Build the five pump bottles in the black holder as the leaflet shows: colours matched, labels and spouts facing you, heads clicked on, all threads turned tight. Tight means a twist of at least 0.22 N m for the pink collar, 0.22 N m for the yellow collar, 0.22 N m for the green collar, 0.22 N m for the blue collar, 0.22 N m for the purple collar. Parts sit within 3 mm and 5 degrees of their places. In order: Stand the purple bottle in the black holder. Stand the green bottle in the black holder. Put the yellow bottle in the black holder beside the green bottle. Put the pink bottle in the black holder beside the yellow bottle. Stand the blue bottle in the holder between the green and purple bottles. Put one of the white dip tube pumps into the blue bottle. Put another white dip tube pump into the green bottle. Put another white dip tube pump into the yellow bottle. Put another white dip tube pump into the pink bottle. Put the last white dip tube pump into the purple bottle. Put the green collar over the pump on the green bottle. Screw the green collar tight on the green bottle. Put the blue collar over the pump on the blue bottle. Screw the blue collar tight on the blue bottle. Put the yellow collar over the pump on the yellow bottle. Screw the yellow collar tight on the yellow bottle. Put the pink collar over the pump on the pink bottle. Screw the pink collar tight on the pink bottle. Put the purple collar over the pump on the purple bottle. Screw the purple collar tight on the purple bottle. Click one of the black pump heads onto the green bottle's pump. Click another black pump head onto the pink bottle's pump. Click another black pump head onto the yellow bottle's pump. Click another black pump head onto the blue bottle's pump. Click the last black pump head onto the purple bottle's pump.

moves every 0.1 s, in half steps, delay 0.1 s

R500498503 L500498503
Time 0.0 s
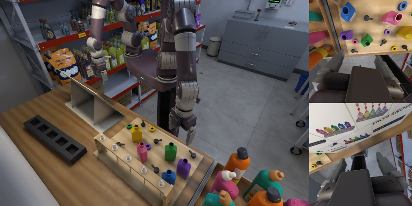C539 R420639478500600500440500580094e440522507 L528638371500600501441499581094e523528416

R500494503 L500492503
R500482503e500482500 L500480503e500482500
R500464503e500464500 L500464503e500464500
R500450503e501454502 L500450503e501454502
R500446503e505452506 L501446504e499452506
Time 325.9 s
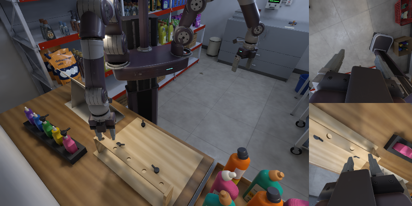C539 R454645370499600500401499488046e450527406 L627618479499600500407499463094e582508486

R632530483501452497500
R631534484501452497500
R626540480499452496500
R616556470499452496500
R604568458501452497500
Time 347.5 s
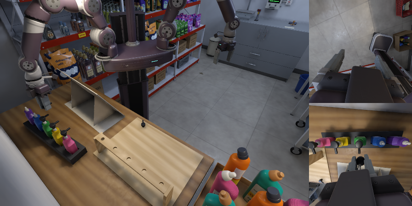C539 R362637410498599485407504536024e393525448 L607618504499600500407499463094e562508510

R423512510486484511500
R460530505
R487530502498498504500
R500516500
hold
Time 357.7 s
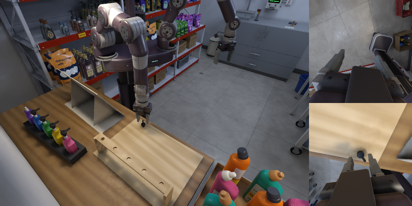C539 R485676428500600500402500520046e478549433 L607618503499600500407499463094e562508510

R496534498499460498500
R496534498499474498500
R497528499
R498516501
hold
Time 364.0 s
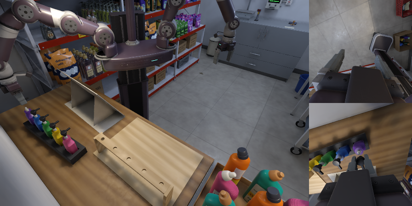C539 R325642425500600500425500566024e367534449 L607618504499600500407499463094e562508510

R505518492500498500500
R504514495
R503508498
R502502499498500501500
R500498500
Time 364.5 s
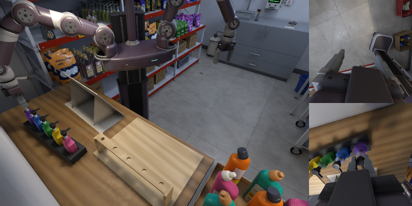C539 R325646424500600500424500565024e366537447 L607618503499600500407499463094e562508510

hold
hold
R501498502
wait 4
R501502502
R501508502
R501510502
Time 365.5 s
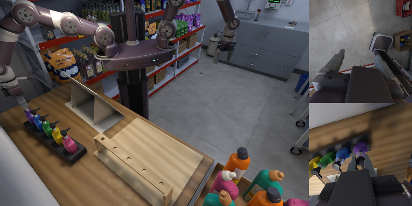C539 R325646424500600500424500565024e366537448 L607618504499600500407499463094e562508510

R500508500
R500504500
hold
hold
R501504502
R501508502
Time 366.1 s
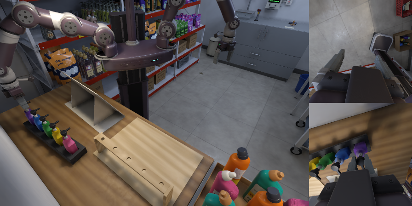C539 R325647424500600500424500565024e366538447 L607618504499600500407499463094e562508510

hold
R500506500502500499500
hold
hold
R503512501
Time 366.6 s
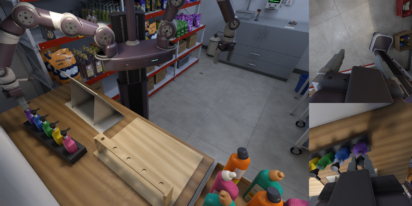C539 R325648424500600500424500565024e365539447 L607618504499600500407499463094e562508510

R503518501
R501522502
R501524502
hold
hold
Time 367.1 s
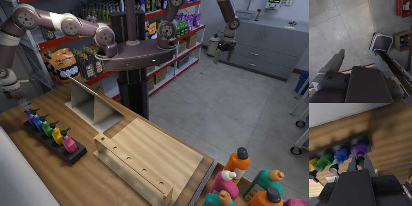C539 R325650424500600500424500565024e365541447 L607618504499600500407499463094e562508510

R502506499
R503500501
R501496502500498500500
R501496502500494500500
hold
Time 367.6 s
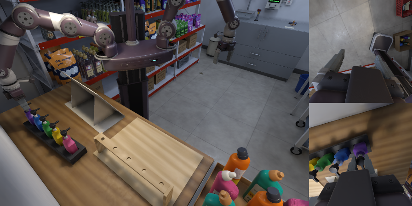C539 R325650424500600500424500564024e365540447 L607618503499600500407499463094e562508510

hold
R500498500500500500540
R500498500500500500540
R501498502500500500528
hold
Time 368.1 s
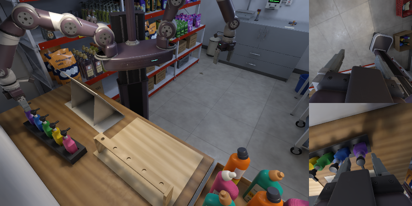C539 R325649424500600500423500563064e365540447 L607618503499600500407499463094e562508510

hold
hold
R502494499
R502478499
R504456502
R517432511
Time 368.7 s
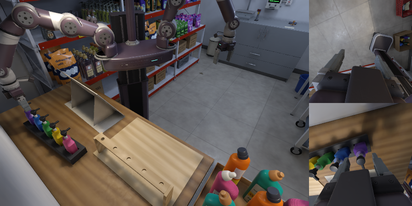C539 R325648424500600500423500563070e366539447 L607618503499600500407499463094e562508510

R534416519
R550416525
R557426529
R548448526
R533468517
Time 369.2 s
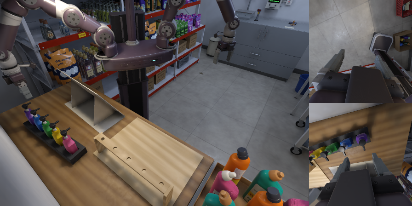C539 R334629429499600500423499563070e376520452 L607618504499600500407499463094e562508510

R515484509
hold
hold
hold
hold
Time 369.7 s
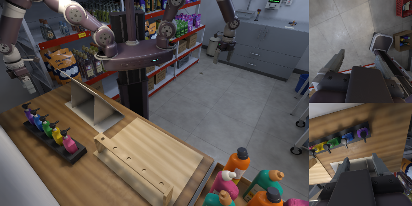C539 R338624431500600500423500563070e379515454 L607618503499600500407499463094e562508510

hold
hold
hold
hold
hold
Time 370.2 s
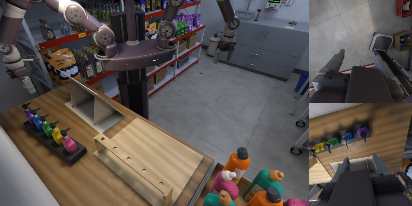C539 R338624431500600500423500563070e379515454 L607618504499600500407499463094e562508510

hold
hold
hold
hold
hold
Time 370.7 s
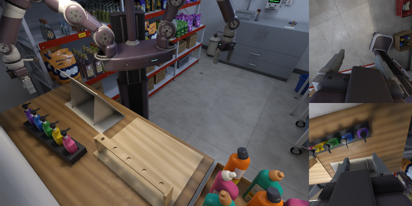C539 R338624431500600500423500563070e379515454 L607618504499600500407499463094e562508510

done
